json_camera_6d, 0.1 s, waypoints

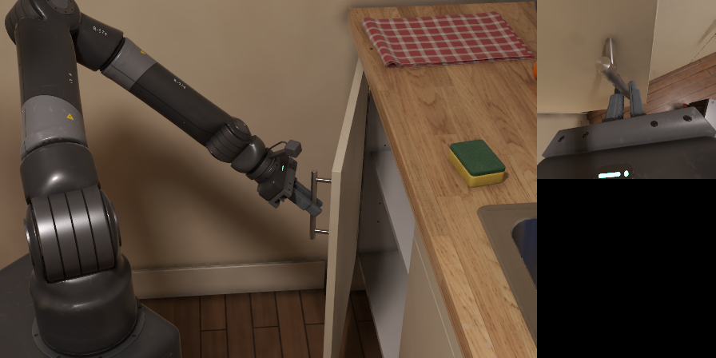R 91 55 1686, 75 59 31, -13 58 -80, 12. Camera 1260, -1 -81 -59
{"arm": {"position": [0.091, 0.055, 1.686], "rotation": [0.647, -0.562, -0.514, -0.129, 0.584, -0.801], "gripper": 0.012}}

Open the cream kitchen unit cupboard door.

{"arm": {"position": [-0.048, 0.022, 1.732], "rotation": [0.599, -0.552, -0.580, -0.233, 0.573, -0.786], "gripper": 0.008}}
